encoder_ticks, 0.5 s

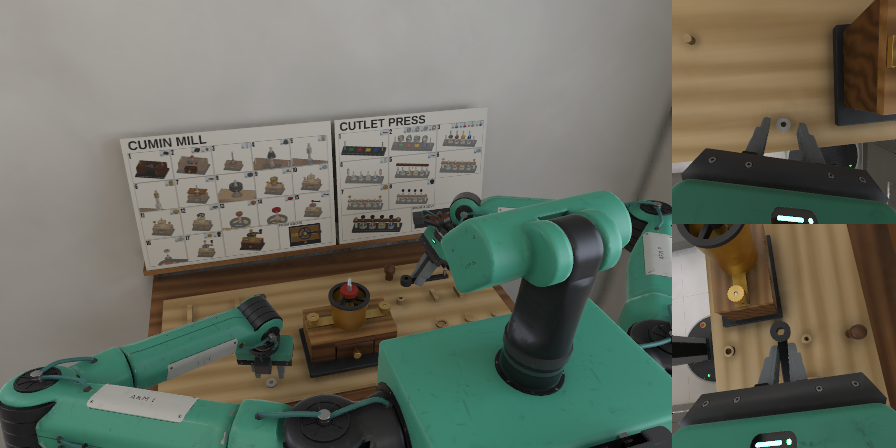R joints 91 44 -96 101 -74 61 -37, 600 -123 131, 2 47 -88, 100 -4 1, 13. L joints 85 65 -101 129 -113 70 50, 480 271 50, 24 -8 -97, -30 -95 0, 40. Torso joints 646. Camera -290 343 932, 80 -23 -55, -27 -96 0
3088,2554,953,3194,1204,2741,1632,13,3014,2793,900,3513,764,2841,2617,40,646

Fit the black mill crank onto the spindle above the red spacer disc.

3173,2459,973,3243,1213,2758,1799,0,3014,2793,900,3513,764,2840,2617,40,646
